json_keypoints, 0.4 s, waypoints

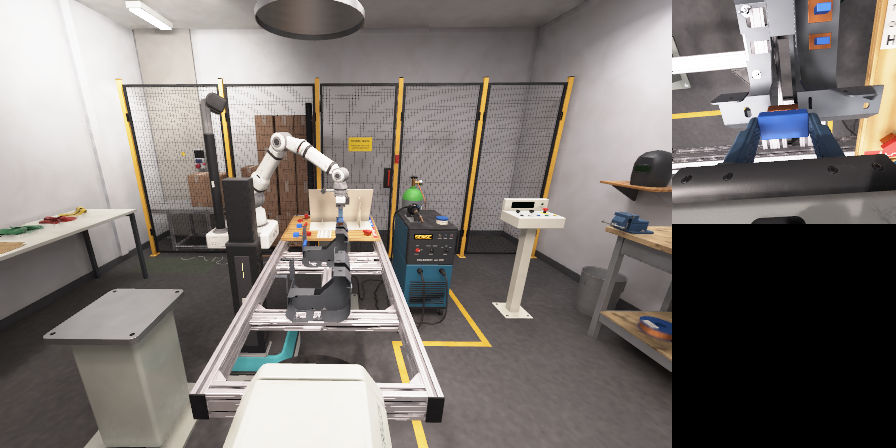R -175 -526 236, 0 0 -100, 100 0 0, 53. Base. Camera -1567 -532 638, 96 2 -30, 2 -100 0
{"arm": {"points": [-174.3, -526.1, 355.8, -211.2, -526.5, 235.9, -137.9, -526.3, 235.7]}, "base": [0.0, 0.0, 0.000]}

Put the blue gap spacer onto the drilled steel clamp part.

{"arm": {"points": [-173.2, -524.9, 351.8, -205.2, -525.4, 231.9, -141.8, -525.2, 231.8]}, "base": [-0.2, 0.0, 0.000]}
